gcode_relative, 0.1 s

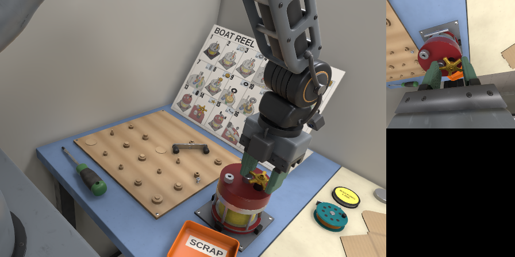R 484 -140 123, 0 0 -100, -10 -99 0, 45. Base. Camera 58 -277 455, 70 49 -52, 64 -75 15

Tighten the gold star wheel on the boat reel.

G91 G1 X0.0 Y0.0 Z0.0 A0.0 B0.0 C0.0 S38.8
